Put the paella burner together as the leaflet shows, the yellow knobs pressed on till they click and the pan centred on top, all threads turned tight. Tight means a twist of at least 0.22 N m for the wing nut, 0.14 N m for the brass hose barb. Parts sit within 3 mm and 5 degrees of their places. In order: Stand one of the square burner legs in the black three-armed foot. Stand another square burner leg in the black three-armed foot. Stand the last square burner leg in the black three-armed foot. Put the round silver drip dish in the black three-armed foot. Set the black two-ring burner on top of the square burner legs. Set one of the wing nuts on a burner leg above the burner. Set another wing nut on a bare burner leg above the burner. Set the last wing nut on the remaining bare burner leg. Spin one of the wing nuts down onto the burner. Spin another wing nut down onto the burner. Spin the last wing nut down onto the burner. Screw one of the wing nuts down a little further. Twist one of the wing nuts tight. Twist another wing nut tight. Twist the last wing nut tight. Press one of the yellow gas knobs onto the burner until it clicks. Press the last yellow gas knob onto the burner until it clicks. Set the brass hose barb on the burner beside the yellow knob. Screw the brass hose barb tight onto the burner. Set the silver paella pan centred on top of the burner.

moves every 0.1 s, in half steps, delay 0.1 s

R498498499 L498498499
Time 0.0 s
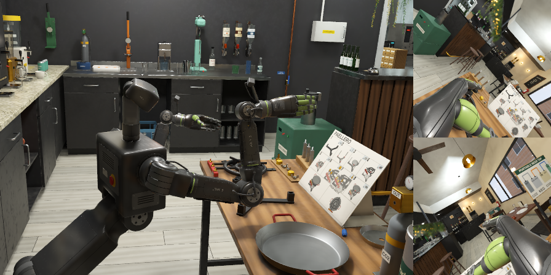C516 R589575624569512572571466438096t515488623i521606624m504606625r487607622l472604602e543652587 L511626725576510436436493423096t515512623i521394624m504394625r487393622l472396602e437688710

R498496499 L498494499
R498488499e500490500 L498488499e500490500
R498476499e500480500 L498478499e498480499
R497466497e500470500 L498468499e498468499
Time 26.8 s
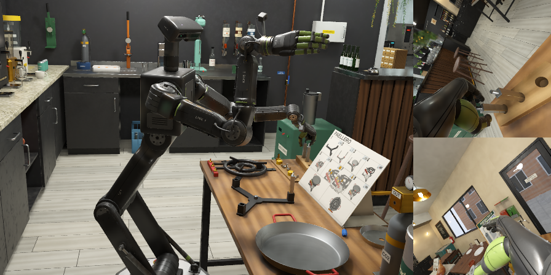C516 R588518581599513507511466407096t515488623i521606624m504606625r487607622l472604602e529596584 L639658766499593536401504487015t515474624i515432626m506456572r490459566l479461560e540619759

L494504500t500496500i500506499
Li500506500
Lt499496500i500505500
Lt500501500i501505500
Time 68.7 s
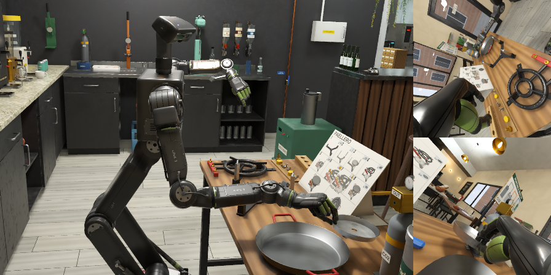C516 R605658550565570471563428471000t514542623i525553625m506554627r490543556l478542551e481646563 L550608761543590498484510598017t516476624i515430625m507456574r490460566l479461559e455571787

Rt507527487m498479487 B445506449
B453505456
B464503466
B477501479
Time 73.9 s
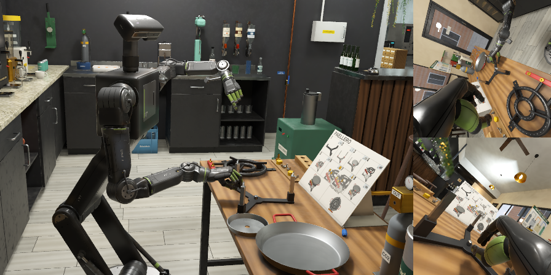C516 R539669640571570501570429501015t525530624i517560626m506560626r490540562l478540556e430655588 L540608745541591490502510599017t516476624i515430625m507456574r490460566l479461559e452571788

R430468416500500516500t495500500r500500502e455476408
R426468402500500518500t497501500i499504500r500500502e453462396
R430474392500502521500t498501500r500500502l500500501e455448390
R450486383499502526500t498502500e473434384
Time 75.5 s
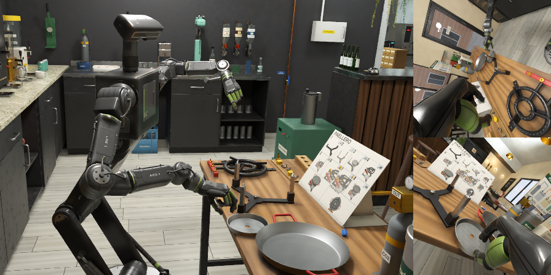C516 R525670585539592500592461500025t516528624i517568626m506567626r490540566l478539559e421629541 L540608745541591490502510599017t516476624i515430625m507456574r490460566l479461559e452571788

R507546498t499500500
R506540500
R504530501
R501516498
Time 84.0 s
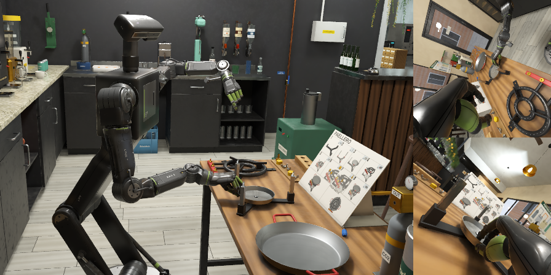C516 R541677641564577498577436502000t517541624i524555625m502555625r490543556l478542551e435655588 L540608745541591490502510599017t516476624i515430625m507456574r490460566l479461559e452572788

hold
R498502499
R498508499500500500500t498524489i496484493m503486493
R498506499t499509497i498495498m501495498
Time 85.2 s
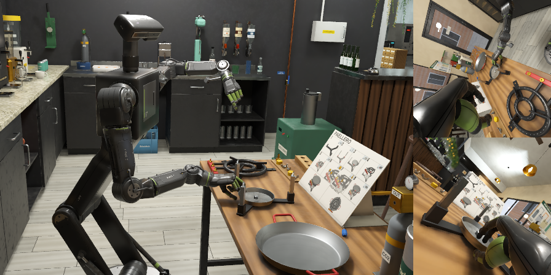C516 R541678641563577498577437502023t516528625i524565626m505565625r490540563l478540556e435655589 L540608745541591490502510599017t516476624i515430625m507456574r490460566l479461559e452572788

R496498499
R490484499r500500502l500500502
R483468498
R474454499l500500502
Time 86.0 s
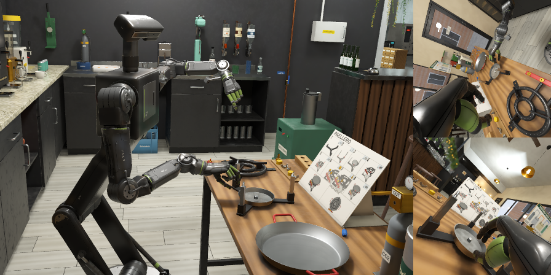C516 R534665642563577498577437502023t515528625i523565626m506565625r490540566l479540559e432655587 L540608745541591490502510599017t516476624i515430625m507456574r490460566l479461559e452572788

R479464500
R487478500
hold
hold
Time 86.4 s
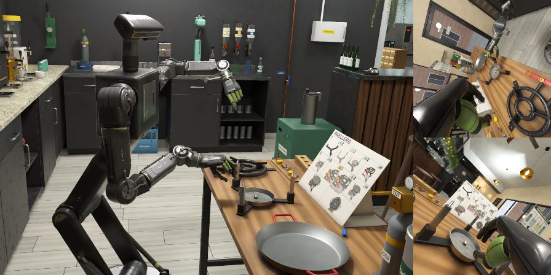C516 R530658642563577498577437502023t515528625i523565626m506565625r490540566l479539560e431655586 L540608745541591490502510599017t516476624i515430625m507456574r490460566l479461559e452571788

hold
R500476497
R498450499
R500420500
R500406500e544496514
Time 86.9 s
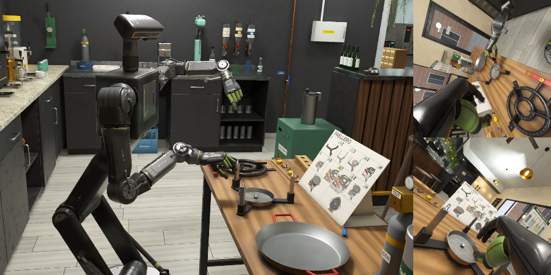C516 R530654642563577498577437502023t515528625i523565626m506565625r490540566l479539560e432655586 L540608745541591490502510599017t516476624i515430625m507456574r490460566l479461559e452571788

R498418499
R498440499
R498468499
hold
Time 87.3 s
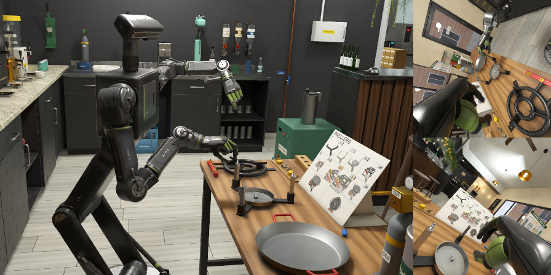C516 R530637642563577498577437502023t515528625i523565626m506565625r490540566l479539560e440654589 L540608745541591490502510599017t516476624i515430625m507456574r490460566l479461559e452571788

hold
hold
B501503500
B506512500
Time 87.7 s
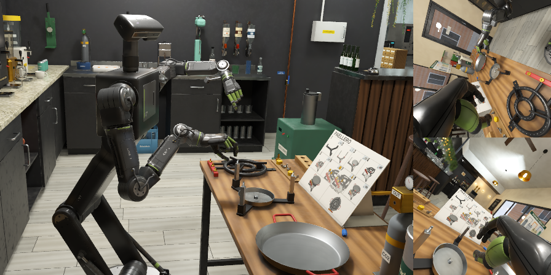C516 R530636642563577498577437502023t515528625i523565626m506565625r490540566l479539560e440654590 L540608745541591490502510599017t516476624i515430625m507456574r490460566l479461559e452571788

B512525500
B518536500
B522544500
B524548500
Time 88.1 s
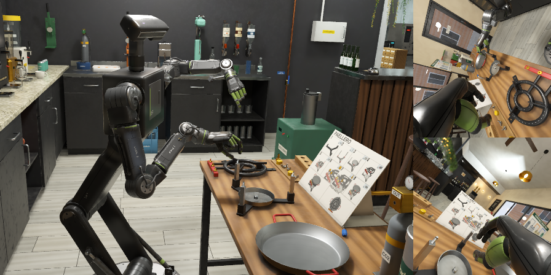C516 R537636652564577498577436502023t515528625i523565626m506565625r490540566l479539560e446654598 L547608754542590491502509600017t516476624i515430625m507456574r490460566l479461559e458571796

B523547500
B520541500
B516532500
B510521500
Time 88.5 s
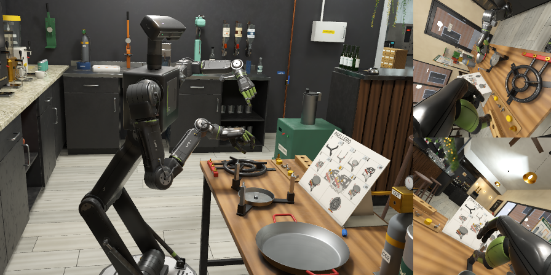C516 R552636672563577497577437502023t515528625i523565626m506565625r490540566l479539560e461654618 L562609774541591490502510599017t516476624i515430625m507456574r490460566l479461559e473571817

hold
hold
hold
hold
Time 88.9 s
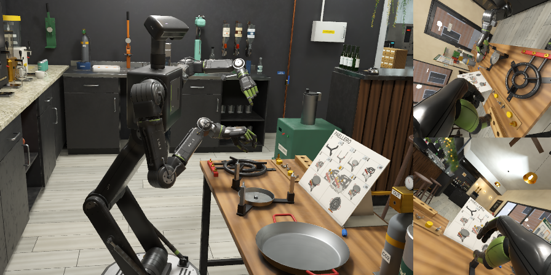C516 R552636672564577498577437502023t515528625i523565626m506565625r490540566l479539560e462654620 L562608775541591490502510600017t516476624i515430625m507456574r490460566l479461559e474571819

hold
hold
R500498500
hold
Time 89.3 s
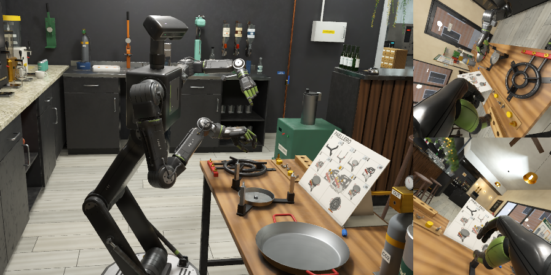C516 R553636673563577497577437502023t515528625i523565626m506565625r490540566l479539560e463654620 L563608776541591490502510599017t516476624i515430625m507456574r490460566l479461559e474572818

hold
hold
hold
Lt499505501i500494501m499500505
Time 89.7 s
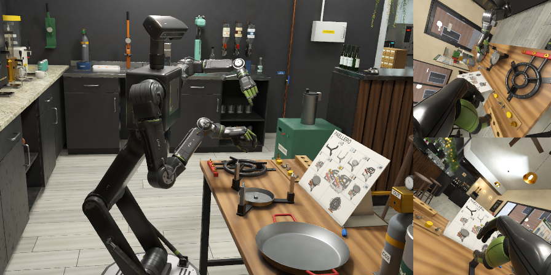C516 R553636672563577498577437502023t515528625i523565626m506565625r490540566l479539560e463654620 L563608775541591490502510600017t516476624i515430625m507456574r490460566l479461559e475572819

Lt499516502i502482502m499498522
Lt500526501i505472500m497469545
Lt501527499i506475499m499446544
Lt500521497i506485498m500449525
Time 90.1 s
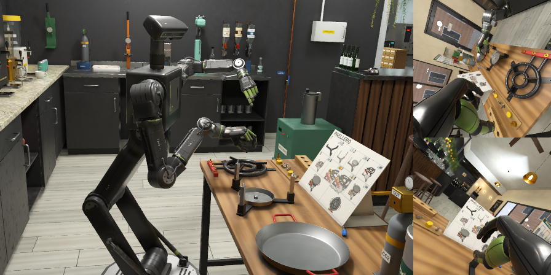C516 R553636673563577498577437502023t515528625i523565626m506565625r490540566l479539560e463654620 L563608775541591490502510599057t515496626i518407627m504442612r490460566l479461559e474572818

Li504491498m503466505
Lm502484500
hold
hold
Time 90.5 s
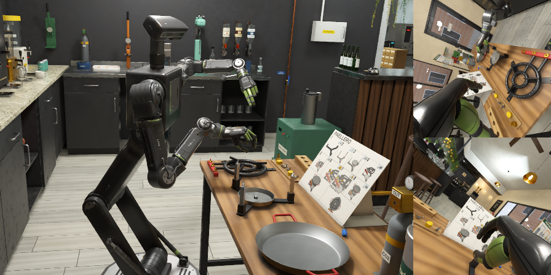C516 R553636672563577498577437502023t515528625i523565626m506565625r490540566l479539560e463654620 L563608775541591490502510599096t515512623i524394624m506394626r490460566l479461559e474572818

R494508513499492507500t500495500i500506500m500506500 L497518492502502501500t500485501i500511501m500512499
R489520528500480516500 L496542483505504504500t500484501i500512501
R485534545498468524500 L496572470506504508500t500486500i500513500m500511499
R480546560497460531500 L494594464508506509500t500488500i500511500m500513500
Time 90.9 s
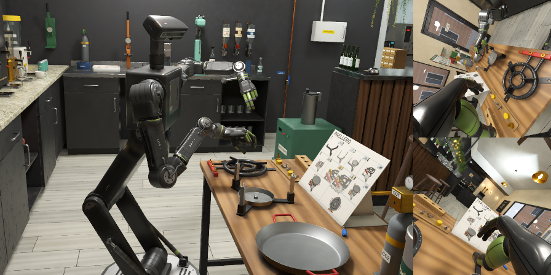C516 R551639677557582503581443510032t515524625i523570626m506570625r490540566l479539560e464653620 L562615773539592491504508600077t515498624i523405625m506405625r490460566l479461559e475572818

R477552570494456534500t500499500 L494610458511508509500t500486500i500512500m500513501
R476556574493452533500 L494614458512508508500t500485500i500512500m500512500
R476556574489452531500 L494614458511506512500t500489500i500512500m500512500
R476554574485452532500e562476514 L494610458509506521500t501500500i500501500m500501500
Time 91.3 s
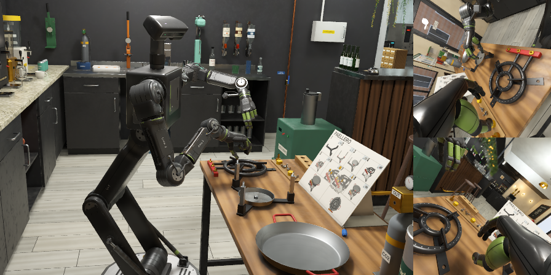C516 R546652693533594513584465541034t515523625i523571626m506571625r490540566l479539560e471651619 L561639765532595496509501600047t515482624i523420625m506420625r490460566l479461559e482578817

R477550573481454534500e570470529 L496606459508508531500t501492498i500505499m500505499r500500498l500500499
R482546567478460531500e568470543 L497600463504508538500t500498500i500505500m500505500r500499500l501500500
R486536554481468526500 L499576470503504534500i500505500m500505500r500500501
R486524538486476519500 L497550479502502525500i500499500m500500501r500500501l500500501
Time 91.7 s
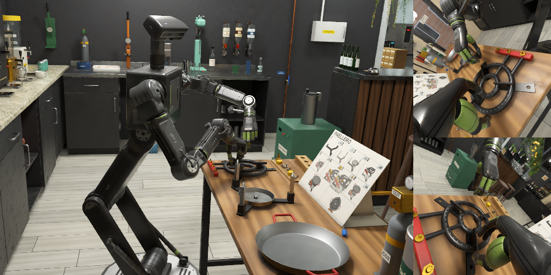C516 R541663708507600505572492569034t515523625i523571626m506571625r490540566l479539560e485645625 L560662757509600499514500599035t515477624i523427625m506427625r490460566l479461559e496592811

R490508518494488510500 L496522489502502513500t501489498i500505499m500504499r500500498l500500499
R495500503497496503500 Lt500501500i501500500m500501500r500500499l500499500
Lt500495499i500504500m500504499r500500499l500500499
L498496499t499506501i500499501m500499501r500500501l500500501
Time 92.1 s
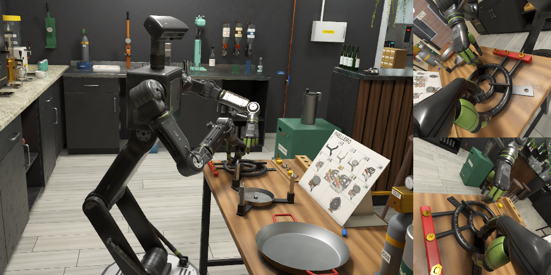C516 R540665711500600500566500575034t515523625i523571626m506571625r490540566l479539560e490643630 L559667755500600500516500599029t515474624i524429625m506429625r490460565l479461559e501598807

hold
hold
R500500500
L500498500
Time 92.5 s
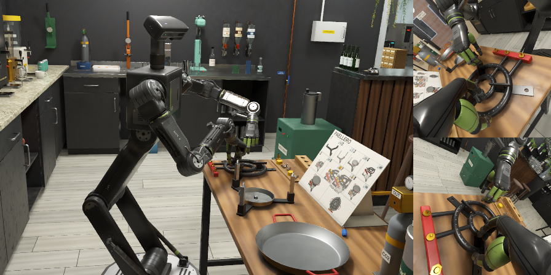C516 R540666711500600500566500575034t515523625i523571626m506571625r490540566l479539560e490643630 L560667755500600500515500599034t515478624i524429626m506428626r490460566l478461560e501598807

hold
hold
hold
R497518500 L498518499
R499542502500502500500 L500540497
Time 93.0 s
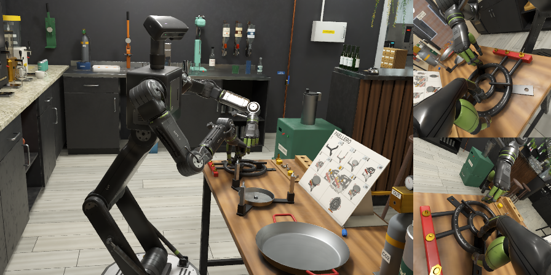C516 R540666711500600500566500575034t515523625i523571626m506571625r490540566l479539560e490643630 L560667755500600500515500599034t515478624i524429626m506428626r490460566l478461560e502598807

R498556499 L498556499
R498556499 L498556499e510522485
R498548499 L497548497e509518487
R498536499 L498534499e509514489
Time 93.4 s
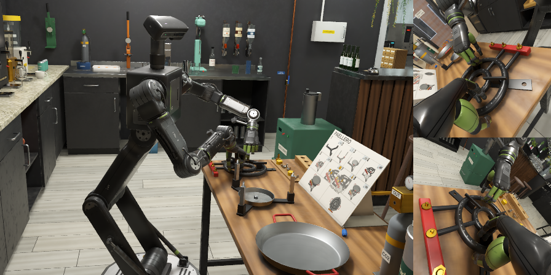C516 R540678712500600500567501574034t515522625i523571626m506571625r490540566l479539560e485645630 L560679755500600500516500599034t515478624i524429626m506428626r490460566l478461560e504603804

R497518497 L498518499
L497504500500500500500
Rm500501500
Rt500506500i500494500m500495500 L498498499t500494500i500506500m500505500
